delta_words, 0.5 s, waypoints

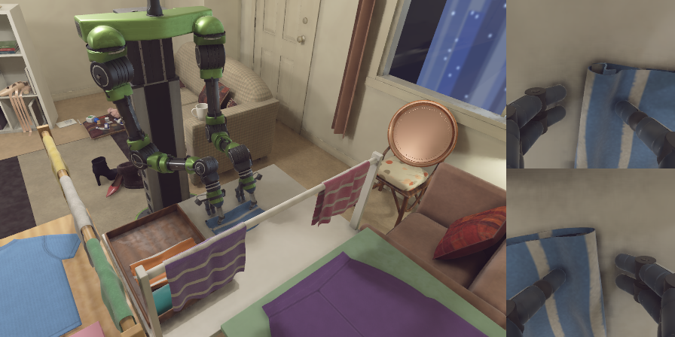R -116 984 976, -2 100 2, -57 -3 82, 49, tips 0 -34 146, 12 32 147, -12 32 147. L 14 985 1071, -2 100 2, 61 3 -79, 49, tips 0 34 146, 12 -32 147, -12 -32 147. Base. Camera 1004, 3 59 80, 100 -5 0

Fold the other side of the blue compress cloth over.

R left 101 down 2 away 136 tipnear 2 tipright 2 close 1t500501500i500500500m500500500 L left 101 down 1 away 137 tipnear 2 tipright 2 close 1t500500499i500500500m500500500 B500500500
